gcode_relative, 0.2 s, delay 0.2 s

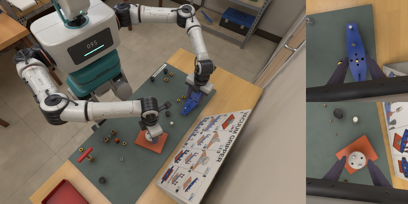R 542 -17 80, 0 0 -100, 96 -27 0, 70. L 537 305 39, 0 0 -100, 99 17 0, 56. Base. Camera 774 -196 863, -39 33 -86, 67 74 -2

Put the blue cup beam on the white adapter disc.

T1 G91 G1 X-26.0 Y-22.6 Z8.6 A0.0 B-0.1 C-0.4 S69.9
T2 G91 G1 X0.3 Y-29.2 Z13.7 A-0.1 B0.0 C-7.0 S45.7
